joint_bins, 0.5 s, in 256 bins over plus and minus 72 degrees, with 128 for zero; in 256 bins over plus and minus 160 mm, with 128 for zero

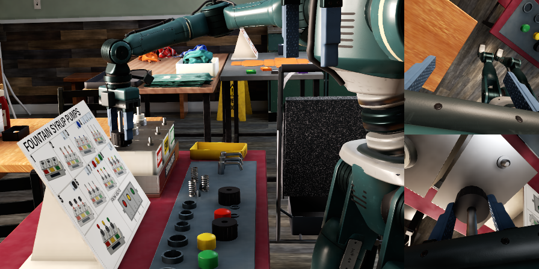R joints 78 65 -91 82 87 -78 167, 481 -437 144, 0 0 -100, -50 87 0, 50. L joints -3 113 26 120 121 -95 38, 321 340 409, 0 0 -100, 0 -100 0, 110. Torso joints 479. Base. Camera 679 1116 499, -25 -94 -23, -96 26 -3

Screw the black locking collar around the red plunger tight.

130 128 125 128 129 129 85 150 128 128 128 128 128 128 128 255 128 128 128 128
